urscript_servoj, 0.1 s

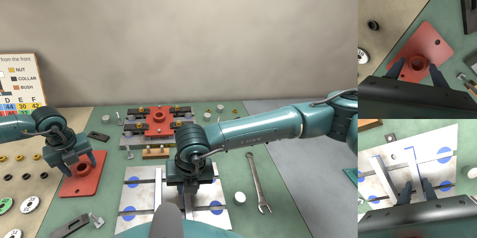R joints 78 24 -101 116 -107 80 -86, 331 -41 923, 1 0 -100, 1 -100 0, 31. L joints 82 58 -106 102 -99 69 -104, 435 298 898, 0 0 -100, 50 -87 0, 66. Torso joints 474. Base. Camera 112 -4 1406, 72 -4 -69, -5 -100 0
servoj([1.3674, 0.4186, -1.7690, 2.0280, -1.8723, 1.4025, -1.4945]) # right
rq_move(184) # right
servoj([1.4277, 1.0178, -1.8444, 1.7757, -1.7361, 1.2046, -1.8170]) # left
rq_move(102) # left
set_torso([0.474])
set_base([0.000, 0.000, 0.0000])

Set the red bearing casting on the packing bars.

servoj([1.4189, 0.5154, -1.7198, 2.1206, -1.8093, 1.4477, -1.4136]) # right
servoj([1.4069, 1.0124, -1.8496, 1.7682, -1.7580, 1.1784, -1.8099]) # left
rq_move(174) # left
